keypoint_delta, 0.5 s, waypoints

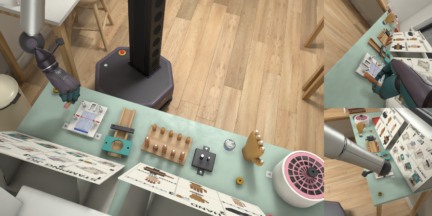R -271 869 569, -10 97 -24, 92 0 -38, 3, tips 15 33 124, 16 58 125, 6 44 67, -10 41 59, -21 40 54. Base. Camera 942, 6 84 53, 100 -7 0

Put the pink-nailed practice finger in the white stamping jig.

R562520475510501494503501500t501506498i501494498m500500500r500500500l500500500 B500500500
